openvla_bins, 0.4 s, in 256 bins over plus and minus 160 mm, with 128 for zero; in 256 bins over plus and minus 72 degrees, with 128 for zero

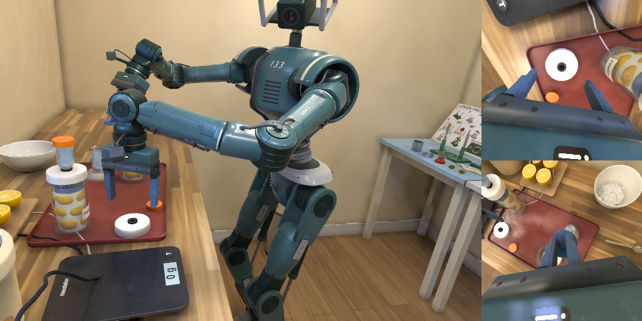R -365 -137 936, -45 88 -14, -76 -29 58, 16. L -242 84 729, -8 94 35, -98 -14 16, 92. Base. Camera 432, 8 -93 -35

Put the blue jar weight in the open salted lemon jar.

136 123 155 128 128 128 24 128 128 128 128 128 128 213 128 128 128
